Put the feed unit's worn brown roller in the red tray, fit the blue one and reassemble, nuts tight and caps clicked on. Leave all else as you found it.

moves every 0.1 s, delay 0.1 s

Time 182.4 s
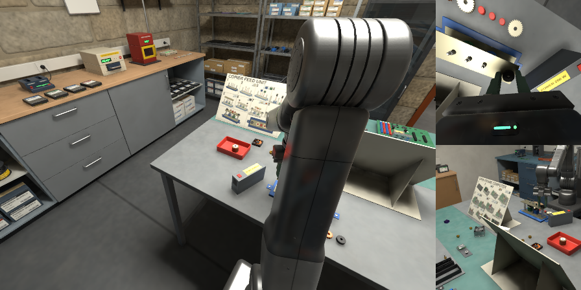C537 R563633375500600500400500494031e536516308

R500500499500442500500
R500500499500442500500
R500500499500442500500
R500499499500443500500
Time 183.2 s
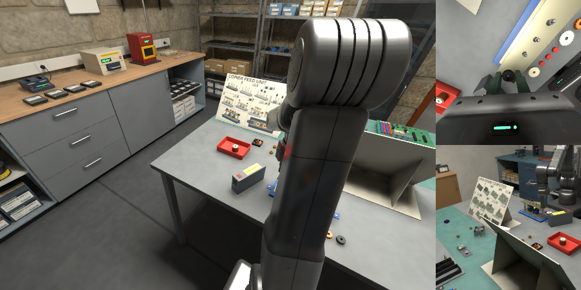C537 R563633375500600500524500403031e536516308

R500500499500467500469
R500499499501480500500
R500499499501491500500
R500499499500497500500
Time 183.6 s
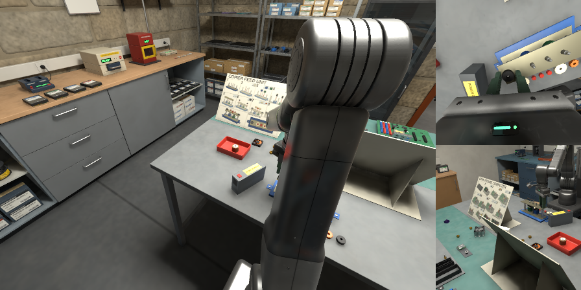C537 R563633375500600500563500422031e536516308

R500500499
hold
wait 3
R500500499500512500500
R500500499500525500500
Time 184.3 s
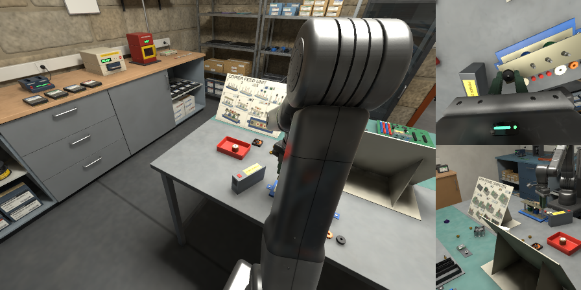C537 R563633375500600500562500422025e536516308

R500500499500538500500
R500500499500548500500
R500500499500553500500
R500500499500554500500
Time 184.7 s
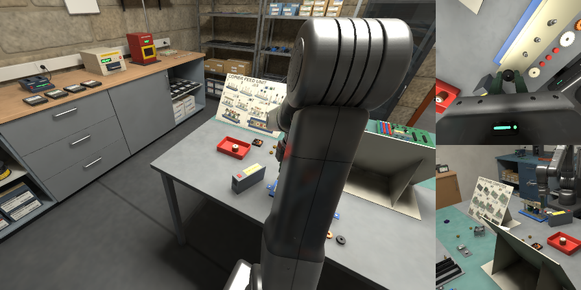C537 R563633375500600500505500400025e536516308

R500500499500553500500
R500500499500553500500
R500500499500554500500
R500500499500554500500
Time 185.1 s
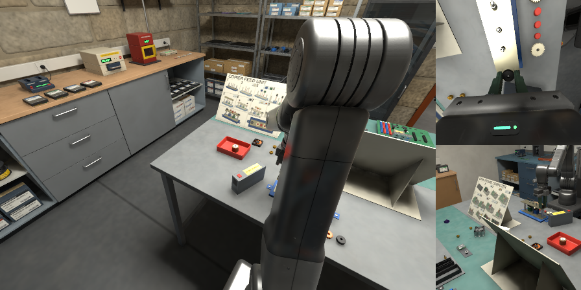C537 R563633375500600500431500428025e536516308

R500500499500554500500
R500500498500554500500
R500500498500554500500
R500500498500554500500
